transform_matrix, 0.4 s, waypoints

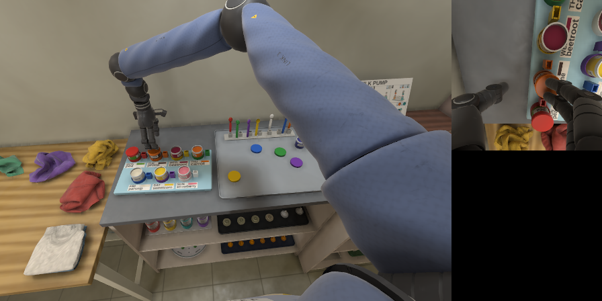R 873 122 90, -1 1 -100, -98 21 1, 69, tips 0 -46 176, 15 45 178, -15 45 178. Base. Head -15 46. Camera 137 -23 719, 67 -18 -72, -26 -97 0
matrix: -0.208 -0.978 -0.006 0.873 -0.978 0.207 0.006 0.122 -0.005 0.007 -1.000 0.090; gripper: 0.069; thumb: 0.000 -0.046 0.176; index: 0.015 0.045 0.178; middle: -0.015 0.045 0.178
base: 0.000 0.000 0.000
head: -0.265 0.803

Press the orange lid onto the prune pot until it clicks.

matrix: -0.208 -0.978 -0.003 0.872 -0.978 0.207 0.006 0.122 -0.005 0.004 -1.000 0.070; gripper: 0.070; thumb: 0.000 -0.047 0.176; index: 0.015 0.046 0.178
